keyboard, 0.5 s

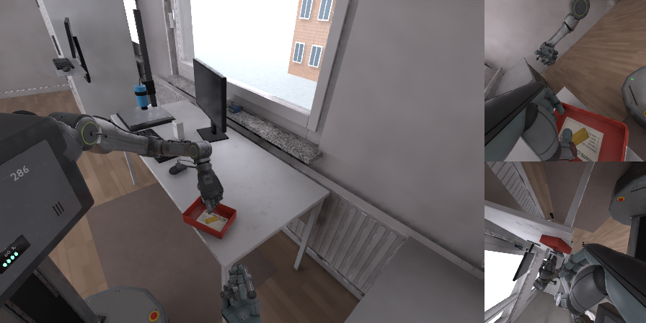R 24 656 363, -19 -60 78, -43 76 48, 30, tips 18 32 148, 28 80 149, 8 80 149, -11 48 78, -25 46 71. L -119 714 670, 0 100 1, -42 -1 91, 19, tips 20 -30 128, 20 -82 130, 8 -51 88, -12 -48 78, -25 -47 70. Camera 812, 2 57 82, 100 -4 0

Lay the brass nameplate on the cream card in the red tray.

R> x1 L> a20 r33 s14 z8 thumb 0 2 0 index -1 -2 0 ring 0 1 2 little 0 0 1
